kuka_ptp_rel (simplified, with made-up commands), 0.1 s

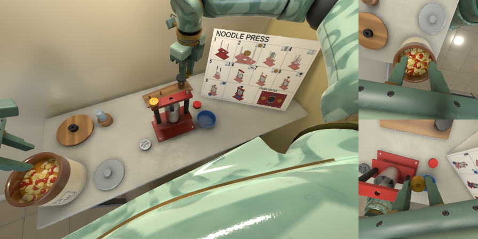R joints 101 48 -97 108 -121 104 2, 463 -222 232, 0 0 -100, 41 -91 0, 29. L joints 69 61 -55 131 138 -136 24, 362 261 253, 0 0 -100, -100 6 0, 41. Torso joints 345. Base. Head -26 60. Camera 123 -29 584, 45 -22 -87, -43 -90 0

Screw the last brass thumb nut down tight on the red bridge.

R: PTP_REL {A1 1.10, A2 1.35, A3 0.53, A4 4.36, A5 0.66, A6 0.74, A7 -1.03}
R: GRIP(0.0)
